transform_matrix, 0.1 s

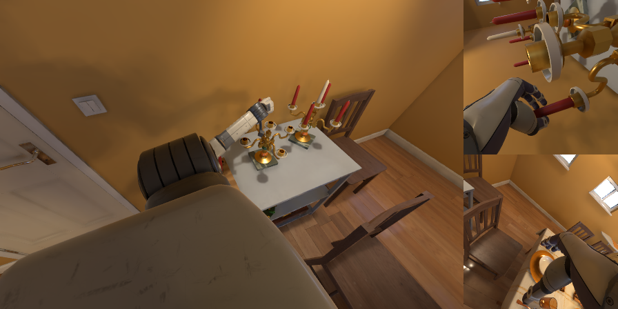R 487 -363 1315, 1 1 -100, 100 4 1, 96, tips 15 -12 123, 21 106 124, 4 106 125, -13 107 122, -28 104 102. L 528 715 1073, 6 87 -49, -100 7 -1, 20, tips 12 -29 124, 23 -63 125, 0 -64 126, -10 -43 56, -22 -42 51. Base. Head 66 50. Camera 82 71 1601, 26 59 -77, 92 -40 0
right matrix: -0.035 0.999 0.014 0.487 0.999 0.035 0.013 -0.363 0.012 0.015 -1.000 1.315; gripper: 0.096; thumb: 0.015 -0.012 0.123; index: 0.021 0.106 0.124; middle: 0.004 0.106 0.125; ring: -0.013 0.107 0.122; little: -0.028 0.104 0.102
left matrix: -0.028 -0.998 0.063 0.528 -0.487 0.069 0.871 0.715 -0.873 -0.006 -0.487 1.073; gripper: 0.020; thumb: 0.012 -0.029 0.124; index: 0.023 -0.063 0.125; middle: 0.000 -0.064 0.126; ring: -0.010 -0.043 0.056; little: -0.022 -0.042 0.051
base: 0.000 0.000 0.000
head: 1.159 0.873

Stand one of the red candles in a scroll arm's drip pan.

right matrix: -0.035 0.999 0.015 0.487 0.999 0.035 0.013 -0.364 0.013 0.015 -1.000 1.315
left matrix: -0.027 -0.998 0.064 0.528 -0.485 0.069 0.872 0.714 -0.874 -0.007 -0.486 1.074; gripper: 0.033; thumb: 0.015 -0.022 0.124; index: 0.023 -0.071 0.125; middle: 0.003 -0.070 0.125; ring: -0.010 -0.041 0.062; little: -0.021 -0.040 0.056
head: 1.157 0.872
